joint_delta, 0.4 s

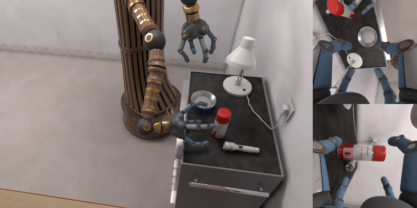R joints 7 80 132 46 140 103 95, 903 -320 1066, 49 87 -8, 64 -29 71, 163, tips 0 -91 179, 92 0 179, 0 92 179, -92 0 179. L joints 1 106 -94 87 -92 90 -23, 680 -182 1274, 30 8 -95, -29 -94 -17, 101, tips 0 61 179, 60 0 179, 0 -60 179, -61 0 179. Torso joints 455. Camera 1356 -938 2005, -54 40 -74, 59 80 0

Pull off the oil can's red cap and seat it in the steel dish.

R495498503499502489500501t500500500i500500500m500500500r500500500 L468491483464476485483501t500500500i501500500m500499500r500500500
